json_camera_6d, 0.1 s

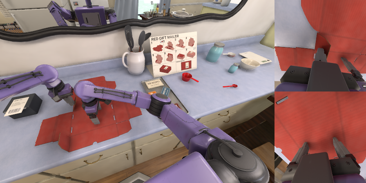R -229 136 613, 0 69 72, -14 -72 68, 85. L -384 66 621, 9 67 74, 95 -29 14, 0. Base. Camera 551, 0 -69 -72
{"right": {"position": [-0.229, 0.136, 0.613], "rotation": [-0.990, 0.099, -0.098, -0.140, -0.716, 0.684], "gripper": 0.085}, "left": {"position": [-0.384, 0.066, 0.621], "rotation": [-0.309, -0.688, 0.656, 0.946, -0.290, 0.142], "gripper": 0.000}, "base": [0.000, 0.000, 0.000]}

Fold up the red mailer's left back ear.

{"right": {"position": [-0.229, 0.146, 0.624], "rotation": [-0.990, 0.101, -0.094, -0.138, -0.715, 0.685], "gripper": 0.085}, "left": {"position": [-0.403, 0.060, 0.609], "rotation": [-0.308, -0.683, 0.662, 0.945, -0.299, 0.131], "gripper": 0.000}, "base": [0.000, 0.000, 0.000]}
